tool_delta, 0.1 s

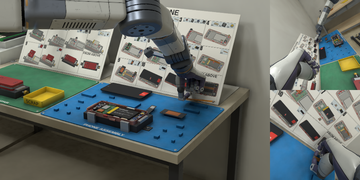R 156 548 1327, 1 100 0, 54 0 84, 1, tips 17 34 107, 19 56 109, 7 45 63, -10 42 57, -22 41 51. L -342 296 1520, 17 98 -11, -94 20 29, 0, tips 14 -39 123, 22 -48 125, 4 -49 124, -12 -51 122, -28 -53 110. Base. Camera 561, 0 36 93, 100 1 0

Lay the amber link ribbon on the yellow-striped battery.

R506492486500500500499t501507497i501493496m500500500r500500500l500500500 L500500500t500497499i500498500m500500500r500500500l500500500 B500500500
